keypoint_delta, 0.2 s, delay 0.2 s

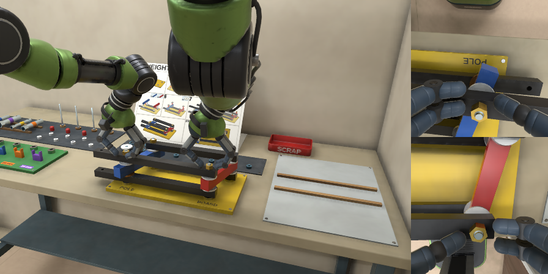R 18 399 776, 8 100 -2, 98 -8 -19, 28, tips 0 -23 129, 12 22 130, -12 22 130. L -215 401 837, 6 100 -4, -94 7 32, 28, tips 0 23 129, 12 -22 130, -12 -22 131. Base. Camera 496, 1 38 93, 100 -2 0

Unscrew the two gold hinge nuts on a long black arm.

R505502507508501524473501456t500500500i500501500m500500500 L508501513521499520467500472t500499500i500500500m500500500 B501500499
